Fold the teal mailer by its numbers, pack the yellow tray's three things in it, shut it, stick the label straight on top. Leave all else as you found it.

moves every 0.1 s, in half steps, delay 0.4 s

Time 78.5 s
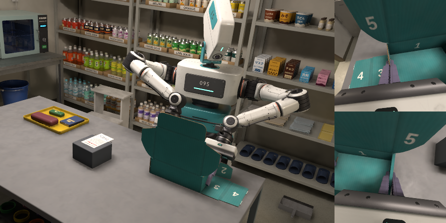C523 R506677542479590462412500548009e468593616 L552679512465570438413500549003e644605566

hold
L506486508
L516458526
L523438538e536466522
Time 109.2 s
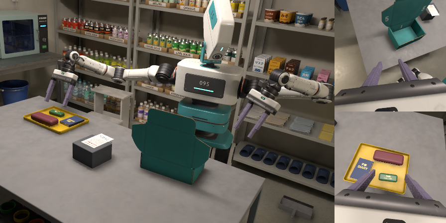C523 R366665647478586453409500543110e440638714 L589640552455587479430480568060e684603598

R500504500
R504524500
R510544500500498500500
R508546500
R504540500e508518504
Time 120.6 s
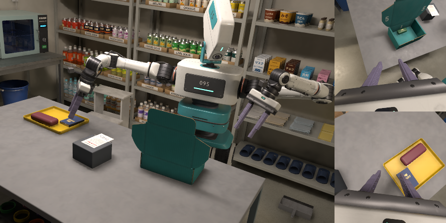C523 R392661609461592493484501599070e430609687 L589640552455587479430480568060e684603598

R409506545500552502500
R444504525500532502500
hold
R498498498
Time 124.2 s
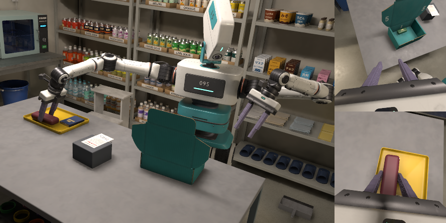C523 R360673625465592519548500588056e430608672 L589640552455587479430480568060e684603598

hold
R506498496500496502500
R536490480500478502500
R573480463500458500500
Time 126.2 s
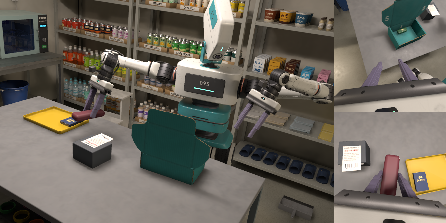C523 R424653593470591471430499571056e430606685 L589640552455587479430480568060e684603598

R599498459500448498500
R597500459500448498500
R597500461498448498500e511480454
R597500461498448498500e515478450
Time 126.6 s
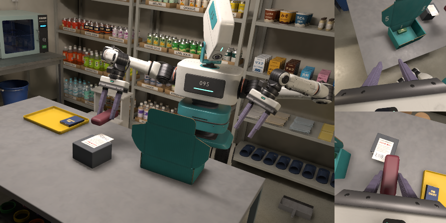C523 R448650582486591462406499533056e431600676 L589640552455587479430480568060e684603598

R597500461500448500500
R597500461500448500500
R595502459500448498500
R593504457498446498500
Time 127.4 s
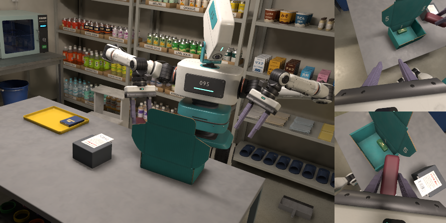C523 R490651564518592464411500455056e439594649 L589640552455587479430480568060e684603598

R581518457498452498500
R575526459498456498500
R548546473498470500500
R522566488498488500500
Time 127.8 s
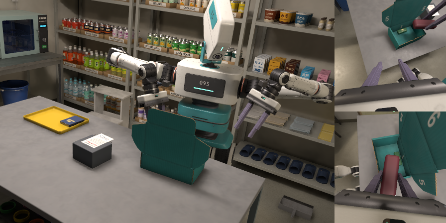C523 R510653554530592475435500424056e449596631 L589640552455587479430480568060e684603598

R504574498498498500500
R498572500
R498554500e496518500
R498534500500500500500
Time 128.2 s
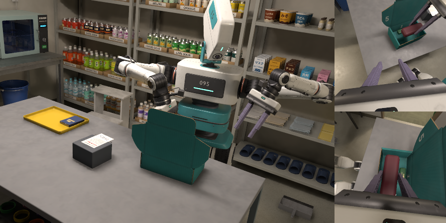C523 R523659547537592484458501409056e458601621 L589640552455587479430480568060e684603598

R500522502
R500520500
R500512500
hold
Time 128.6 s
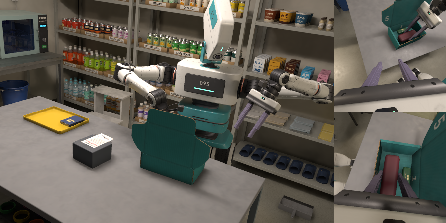C523 R524675546537591483459500409056e457608620 L589640552455587479430480568060e684603598

hold
hold
R498502500500500500510
R498502500500500500508
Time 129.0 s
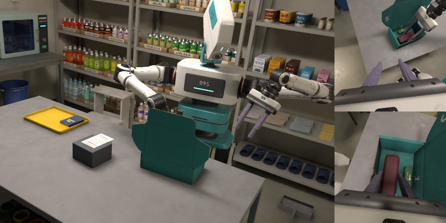C523 R524678546537591483459500409056e457609620 L589640552455587479430480568060e684603598

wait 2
R502492500
R502458500
R500422500
R500406500
R498412502500504500500
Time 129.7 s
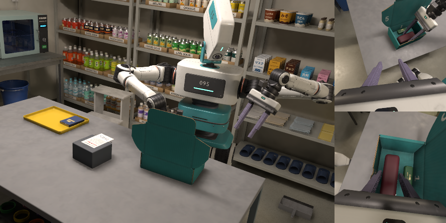C523 R523679546537591483459500409064e457609620 L589640552455587479430480568060e684603598

R484444508500522500500
R468478514502544500505
R462496515502554500500e471466542
R462498517502556500500
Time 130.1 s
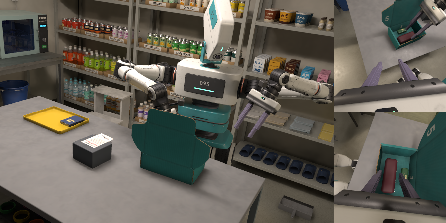C523 R523665546537591483459500409064e457603621 L589640552455587479430480568060e684603598

R462496517502556500500
R460496517502556500506
R460498519502556500500
R460498521502556502500
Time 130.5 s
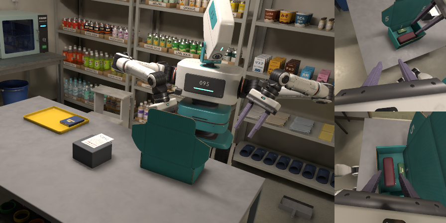C523 R518657549531592474435500424064e453596627 L589640552455587479430480568060e684603598

R458496519502556502500
R458496521502556500500
R456498523502556500500e504472518
R452498525502556502500e506472518
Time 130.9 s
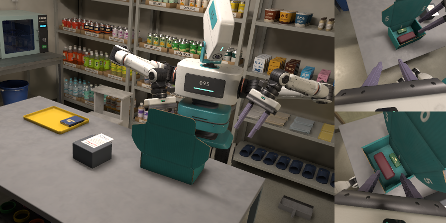C523 R509656553518592464410501457075e449590635 L589640552455587479430480568060e684603598

R448498531502556500500e502478520
R437500539502556500509
R421502549500548502500
R409506559498536502500
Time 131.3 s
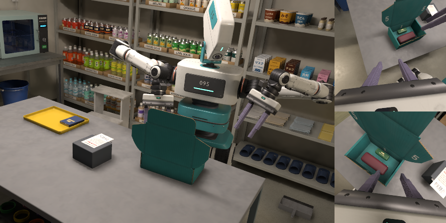C523 R500656558501592461400501499075e449584640 L589640552455587479430480568060e684603598

R403508563498522502500
R401510565498510502500e449534595
R403512565498504502500
R405512565498502502500e455572601
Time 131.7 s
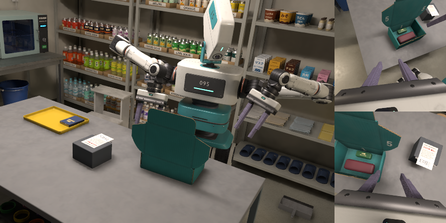C523 R483656568484592465409500541075e444582651 L589640552454586479430480568060e684603598

R403512565500504504500e463582599
R401512565500504504500
R401510563498504502500
R401512565498504502500
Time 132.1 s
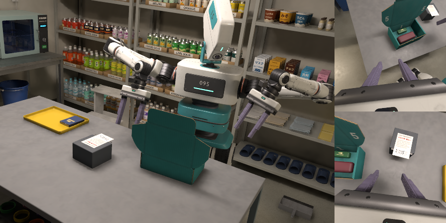C523 R465658581481591464412501548084e436589668 L589640552454586479430480568060e684603598

R401512565498504504500
R401510565498506504500
R401510563498506502500e523578560
R401512563498504502500
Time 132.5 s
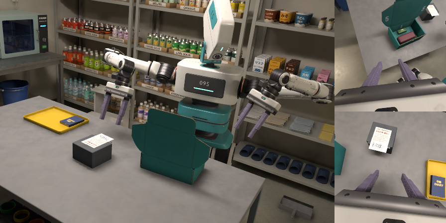C523 R441660597479590462413501550084e431613695 L589640552454586479430480568060e684603598

R401512565498504504500
R401510567498504504500e528546534
R401510565498504504500e526540528
R409510559498504502500e520530520
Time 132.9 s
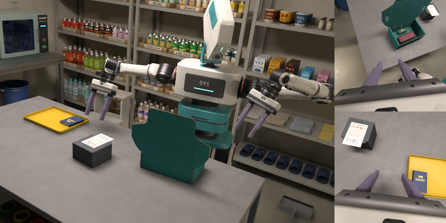C523 R419663612477589461415501553084e436631710 L589640552454587479430480568060e684604598

R443508537
R480502512500502502500
hold
hold
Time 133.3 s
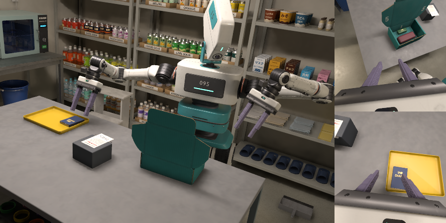C523 R400665624474588460416501554084e440638715 L589640552455586479430480568060e684603598

hold
hold
hold
R498522500
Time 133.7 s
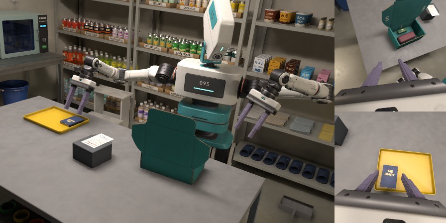C523 R393666629473587460417500556084e442640717 L589640552455587479430480568060e684603598

R496546500
R496550500
R498540500e510516506
R498534500
R500528500
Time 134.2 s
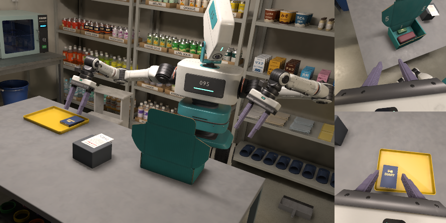C523 R393669629473588460417500556084e443641718 L589640552455587479430480568060e684603598

R500516500
hold
hold
R500500500500500500496
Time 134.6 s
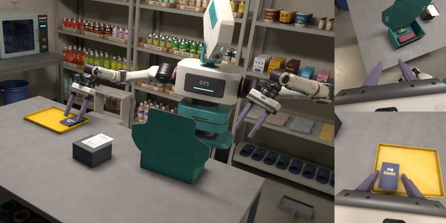C523 R392677629473588460417500556084e444643719 L589640552455587479430480568060e684603598

hold
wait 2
R500500500500500500496
hold
R500500500500500500496
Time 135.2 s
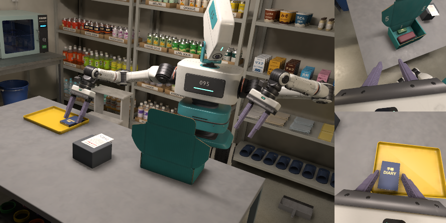C523 R392679629473587460417500556080e445643719 L589640552455587479430480568060e684603598

hold
R500500500500500500496
hold
R500500500500500500496
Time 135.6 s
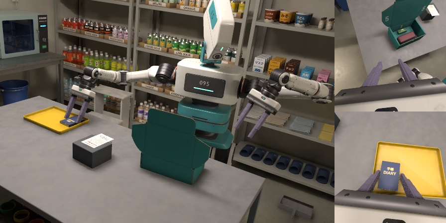C523 R392679629473587460417500556072e445643719 L589640552455587479430480568060e684603598

hold
R500494500
R500466500
R500440500e488488490
R502454500
R500484500
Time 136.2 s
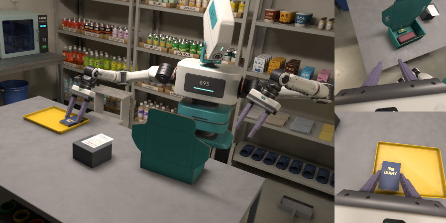C523 R392679629473588460417500556070e445643719 L589640552455587479430480568060e684603598

hold
hold
R540492473500498500500
R583486445502498498500e482478480
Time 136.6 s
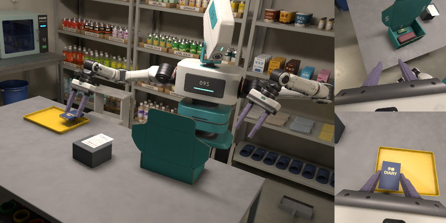C523 R393671629473588460417500556070e443641718 L589640552455587479430480568060e684603598

R599484435504496498500e474466470
R597484437504496498500e472460468
R599484437502496498500
R597482437502496496500
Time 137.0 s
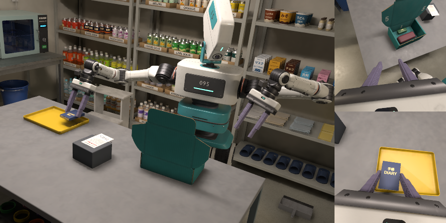C523 R398670625474588460417500555070e441639716 L589640552455587479430480568060e684603598

R599484437502496496500
R599484435502494496500
R597484435
R597482435502496498500
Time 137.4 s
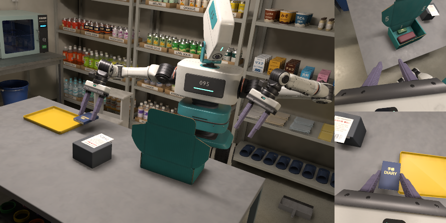C523 R420666611475589462415499553070e434627707 L589640552455587479430480568060e684603598

R597482435502496498500
R597484437502496496500
R597484437502496496500
R597482435502496498500e533434396
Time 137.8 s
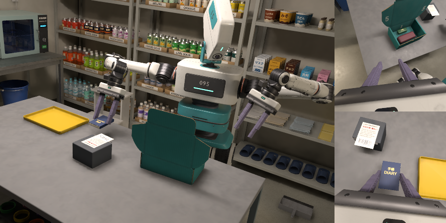C523 R441663597477590463414499551070e430608689 L589640552455587479430480568060e684603598

R597482435502494498500e543440399
R595482437502494498500e549452403
R595486437502496496500e555462407
R593488435
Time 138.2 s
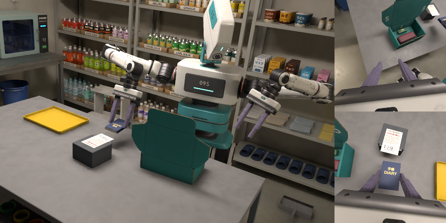C523 R462659583480591465413499549070e435592665 L589640552455587479430480568060e684603598

R587492437500496498500
R583494437
R577498439500496500500
R573502439500496500500
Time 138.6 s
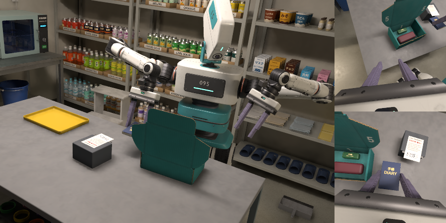C523 R483656568482593467411500546070e447583644 L589640552455587479430480568060e684603598

R573504439498496500500e567500443
R571506439498496500500e569504447
R567514443e565514451
R559528451498498500500e557522457
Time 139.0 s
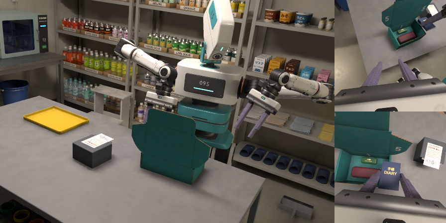C523 R501655555483593467410499544070e461582627 L589640552455587479430480568060e684603598

R536548469e532526470
R512560488498498498500e508526482
R500550498
R498532500
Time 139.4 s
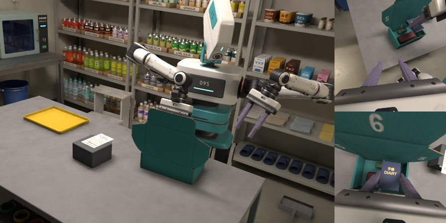C523 R516658542484593467409499542070e476585616 L589640552455587479430480568060e684603598

R498524500
R500522502
R500512502
hold
